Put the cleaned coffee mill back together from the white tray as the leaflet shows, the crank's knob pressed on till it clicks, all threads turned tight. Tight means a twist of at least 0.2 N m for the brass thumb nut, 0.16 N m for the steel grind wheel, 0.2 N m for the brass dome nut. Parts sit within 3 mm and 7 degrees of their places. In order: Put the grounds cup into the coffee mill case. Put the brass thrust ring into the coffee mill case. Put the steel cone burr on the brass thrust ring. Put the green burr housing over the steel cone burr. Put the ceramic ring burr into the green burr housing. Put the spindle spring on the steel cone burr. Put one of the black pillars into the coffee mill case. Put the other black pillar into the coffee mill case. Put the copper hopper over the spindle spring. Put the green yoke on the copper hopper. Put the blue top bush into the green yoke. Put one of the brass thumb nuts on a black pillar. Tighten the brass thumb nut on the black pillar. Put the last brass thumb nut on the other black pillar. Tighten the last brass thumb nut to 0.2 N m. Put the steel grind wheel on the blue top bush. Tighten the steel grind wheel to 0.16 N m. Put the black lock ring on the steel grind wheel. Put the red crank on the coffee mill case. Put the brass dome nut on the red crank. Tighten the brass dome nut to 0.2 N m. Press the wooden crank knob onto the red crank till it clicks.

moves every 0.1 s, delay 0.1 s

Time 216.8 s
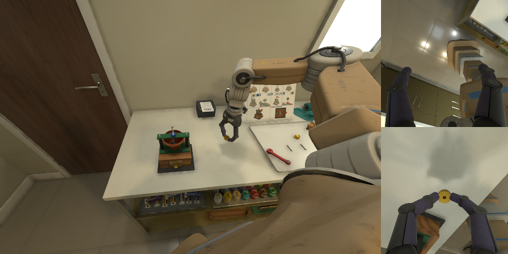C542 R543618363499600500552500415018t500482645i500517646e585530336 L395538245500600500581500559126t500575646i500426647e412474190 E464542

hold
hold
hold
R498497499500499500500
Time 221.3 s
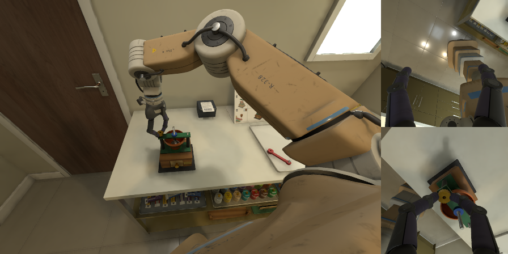C542 R468600353499600498554502584018t500482645i500516646e516516326 L396539245500600500581500559126t500575646i500426647e413474190 E464542

R502503499500503500500
R502503499500515500500
R501500499500529500500
R501500499500543500500
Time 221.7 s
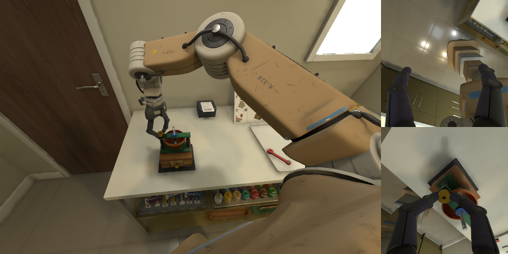C542 R468601353499600498565502576018t500482645i500516646e516517326 L396539245500600500581500559126t500575646i500426647e413474190 E464542

R501500499500553500500
R502500499500557500500e501507503
R502500499500557500500
R501500499500558500500e500501500
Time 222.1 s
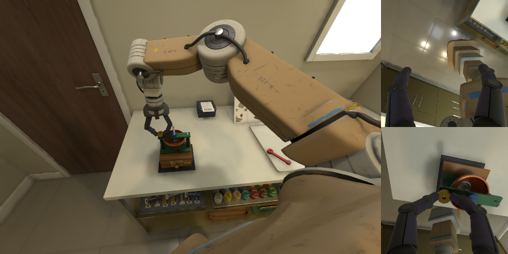C542 R468601353498600500599502513018t500482645i500516646e517519328 L396539245500600500581500559126t500575646i500426647e413474190 E464542

R501500499500558500500e499499499
R501500499500558500500e498499498
R501500499500558500500
R501500499500557500500e495503498
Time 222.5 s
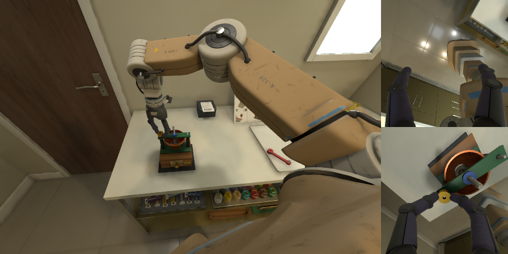C542 R468601353498600501576502436018t500482645i500516646e517519328 L396539245500600500581500559126t500575646i500426647e413474191 E464542

R501500499500557500500e495500497
R501500499500558500500e495501497
R501500499500558500500e495502497
R501500500500558500500e493502496
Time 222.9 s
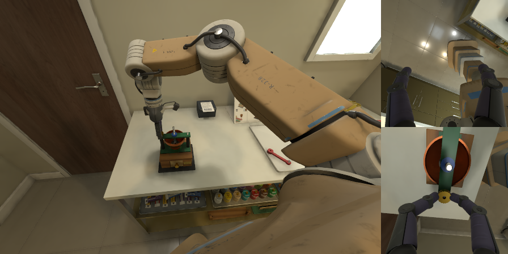C542 R468601352500600502505502400018t500482645i500516646e516519327 L396539245500600500581500559126t500575646i500426647e413474191 E464542

R501500500500558500500e492501495
R501500500501558500500
R501500500501557500500e493503496
R501500500500558500500e494502496
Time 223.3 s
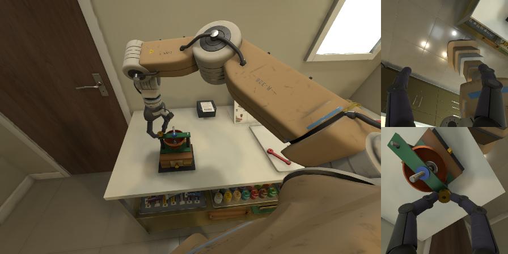C542 R468601353501600502431502428018t500482645i500516646e514520326 L396539245500600500581500559126t500575646i500426647e413474191 E464542

R501500500500559500500e493504496
R501500500500559500500e494505497
R501500500500558500500t500521491i500471486e495503497
R502500500500558500500e497502498
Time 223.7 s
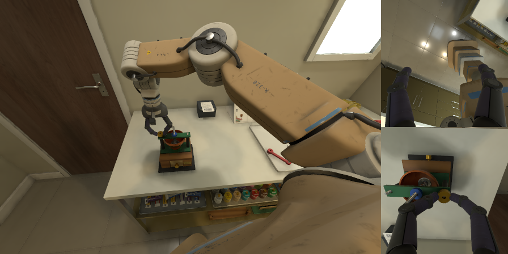C542 R468601353502600500400502502018t500482646i500516646e513520325 L396539245500600500581500559126t500575646i500426647e413474191 E464542

R502500500500558500500e498502499
R502500500500559500500e499502500
R502500500500559500500
R502500500500557500500e499508502
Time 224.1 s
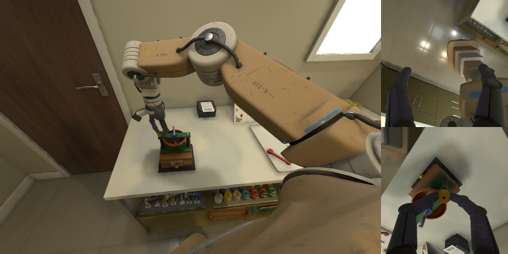C542 R468601353502600498434502575018t500482646i500516646e513520325 L396539245500600500581500559126t500575646i500426647e413474191 E464542

R502500500500553500500
R502500499500536500500
hold
R501500499501503500500
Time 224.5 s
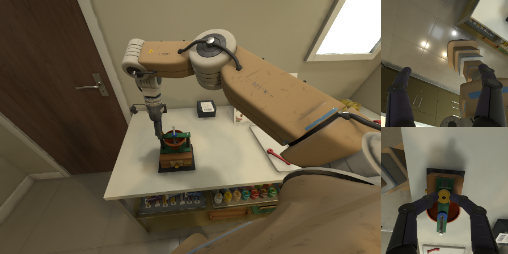C542 R468601353500600498489503599017t500482646i500516646e513523326 L396539245500600500581500559126t500575646i500426647e413474190 E464542

hold
R502500499500500500500
hold
hold
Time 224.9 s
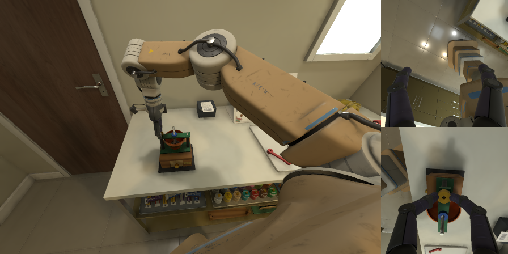C542 R468601353501600498490502599017t500482646i500516646e513523326 L396539245500600500581500559126t500575646i500426647e413474190 E464542

R501499499t500516493i500478490
R502497499501497501500t500506498i500492497
R502496499501489501500t500499500i500501500
R502496499501478500500t500497500i500503500
R501496498501463500500t500496500i500505500
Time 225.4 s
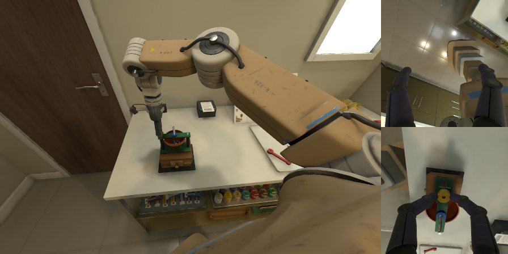C542 R468601353500600499479501598021t500479646i500517646e514522327 L396539245500600500581500559126t500575646i500426647e413474190 E464542

R502496498500450501500
R502497498500443501500e502488497
R502498499500441501500i500502500
R503499499500442500500i500502501
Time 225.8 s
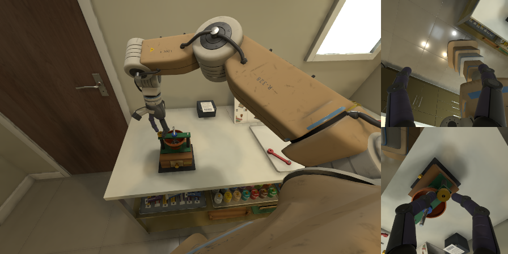C542 R468600353500600500421500561028t500476646i500521646e515518326 L396539245500600500581500559126t500575646i500426647e413474190 E464542

R502499499500441500500e498498497
R501499499500442500500e498501498
R501499499500441500500i500501500e498503499
R502498499500442500500t500499500
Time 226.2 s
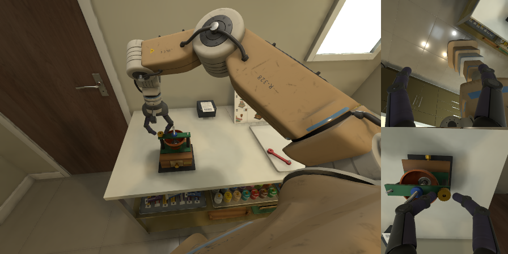C542 R468600353500600500402500481030t500476646i500523647e515515325 L396539245500600500581500559126t500575646i500426647e413474190 E464542

R502499499500442500500e499503500
R502499499500441500500
R502499499500443500500e498504500
R501498498500441500500
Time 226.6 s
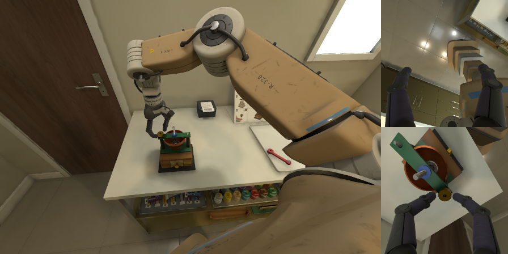C542 R468600353500600500456500410032t500475646i500524647e515515325 L396539245500600500581500559126t500575646i500426647e413474190 E464542

R502499499500441500500e498503500
R502499499500442500500e498504500
R502499499500442500500e498503500
R501499499500443500500e498502499
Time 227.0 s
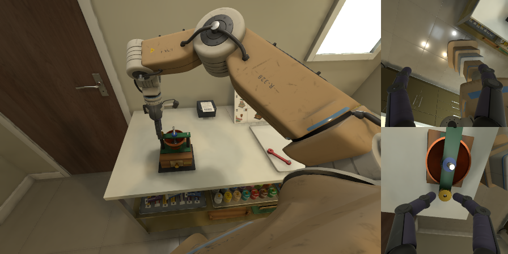C542 R468600353500600500528500404032t500475646i500524647e515515325 L396538245500600500581500559126t500575646i500426647e413474190 E464542

R501499499500441500500e499503500
R502499499500442500500e498503500
R502499499500441500500
R501499499500441500500e498502499
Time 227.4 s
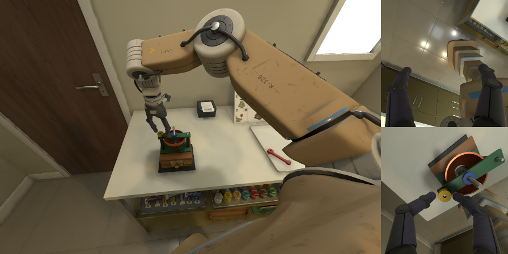C542 R468600353500600500590500456032t500475646i500524647e515516325 L396539245500600500581500559126t500575646i500426647e413474190 E464542

R501499498500442500500e498504500
R502499499500442500500e499503500
R502498499500442500500e499501499
R502499499500441500500e498503500
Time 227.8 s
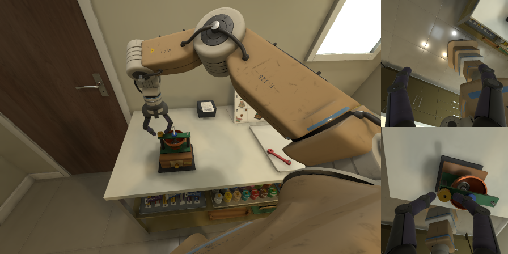C542 R468600352500600500593500537032t500475646i500524647e515515325 L396539245500600500581500559126t500575646i500426647e413474190 E464542

R501500499500442500500
R501502499500442500500
R502502499500445500500
R502501499499465501500
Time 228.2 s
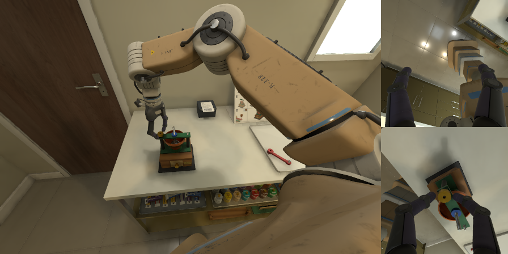C542 R468601352500600500534499594032t500475646i500524647e515514324 L396539245500600500581500559126t500575646i500426647e413474190 E464542

hold
R501499500500498500500
hold
R502499499
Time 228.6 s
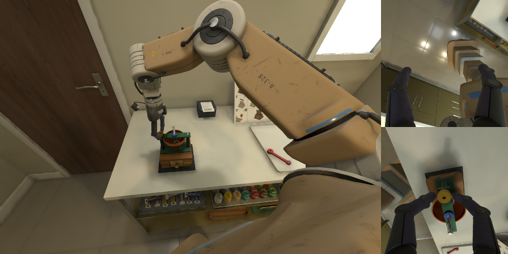C542 R468601353500600500514500599032t500475646i500524647e515513324 L396539245500600500581500559126t500575646i500426647e413474190 E464542

hold
Rt500505500i500495500
hold
Rt500505500i500495500
Ri500495500
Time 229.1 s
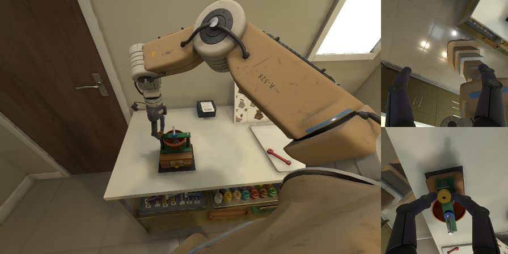C542 R468601352500600500514500599026t500479646i500521647e515513324 L396539245500600500581500559126t500575646i500426647e413474190 E464542

Rt500500499i500498500
Rt500508497i500489496
Rt500515494i500479491
Rt500521491i500472486
R501498499500503500500t500520492i500473487
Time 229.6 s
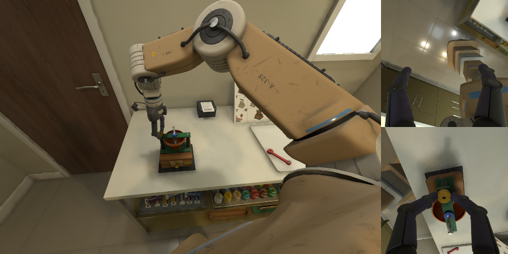C542 R468601352500600500514500599020t500481646i500517646e515513324 L396539245500600500581500559126t500575646i500426647e413474190 E464542

R501498499500515501500
R501498499500529501500
R501498499500543500500
R501498499500553500500
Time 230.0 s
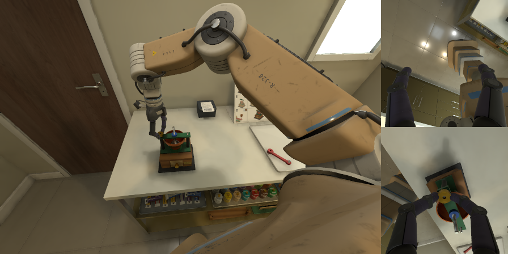C542 R468601352500600500541500591019t500482645i500517646e516514325 L396539245500600500581500559126t500575646i500426647e413474190 E464542

R501498499500557500500
R501498499500557500500
R501498499500559500500
R501498499500559500500e495509500
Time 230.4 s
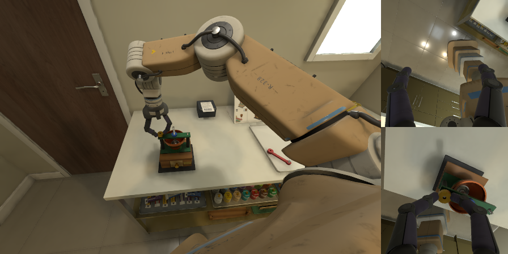C542 R468601352500600500595500532019t500482645i500517646e516518326 L396539245500600500581500559126t500575646i500426647e413474190 E464542

R501498499500558500500e494502497
R500498499500558500500
R500498499501558500500e496500497
R501498499500558500500
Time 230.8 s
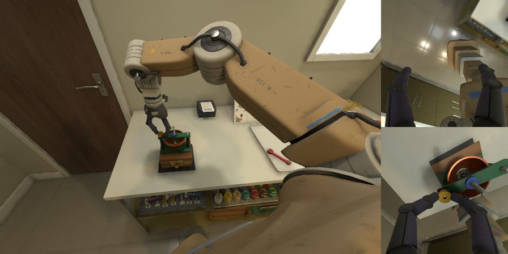C542 R468601353500600500587500451019t500483645i500518646e515520327 L396539245500600500581500559126t500575646i500426647e413474190 E464542

R501498499500557500500t500517493i500471487e495501497
R501498499500558500500e497501498
R501498499501557500500e497500498
R501498499500558500500e497501498
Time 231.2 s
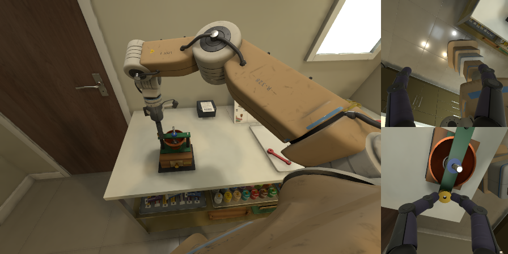C542 R468601352500600500523500403019t500482645i500518646e515520326 L396539245500600500581500559126t500575646i500426647e413474190 E464542

R501498499500558500500e497501498
R500498499500557500500e497501498
R500498499500557500500e497501498
R501498499500558500500e498502499
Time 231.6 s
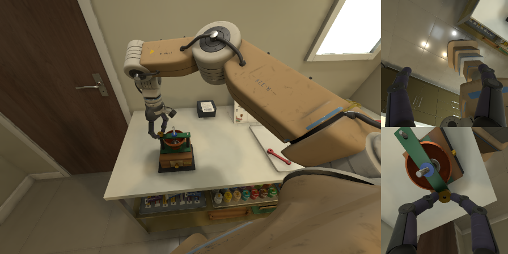C542 R468601352501600500444500417019t500482646i500518646e514520326 L396539245500600500581500559126t500575646i500426647e413474190 E464542

R501498499501558500500e498502499
R501499499501557500500e498501499
R501499499500558500500e498501499
R501498500500559501500e498500499
